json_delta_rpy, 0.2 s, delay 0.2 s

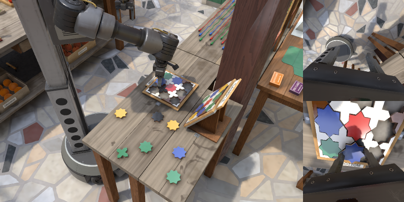R 452 -89 840, 0 0 -100, -40 -92 0, 60. L 319 379 983, 0 0 -100, 95 -30 0, 80. Base. Camera 192 -1136 1879, 13 65 -75, 98 -19 0

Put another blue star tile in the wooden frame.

{"right": {"position": {"x": 0.2, "y": 0.1, "z": -1.9}, "grip": 0.43}}
